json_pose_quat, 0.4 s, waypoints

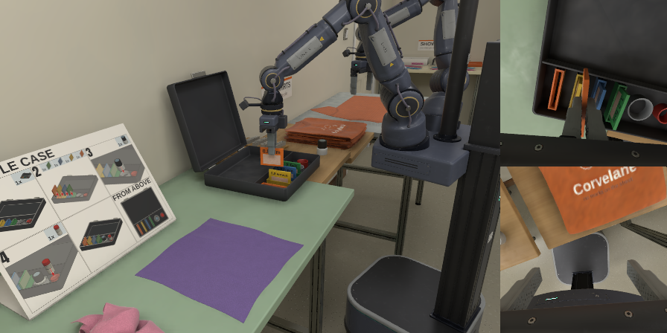R 349 -49 223, 0 0 -100, 0 -100 0, 110. L 296 559 128, 1 0 -100, 46 -89 0, 5. Base. Camera -459 1364 514, 68 -63 -37, -69 -72 -4
{"right": {"position": [0.349, -0.049, 0.223], "rotation": [0.001, 1.000, 0.000, -0.001], "gripper": 0.110}, "left": {"position": [0.296, 0.559, 0.128], "rotation": [0.001, 0.972, 0.235, 0.004], "gripper": 0.005}, "base": [0.000, 0.000, 0.000]}

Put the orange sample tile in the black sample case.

{"left": {"position": [0.254, 0.596, 0.126], "rotation": [0.001, 0.987, 0.160, 0.001], "gripper": 0.000}}
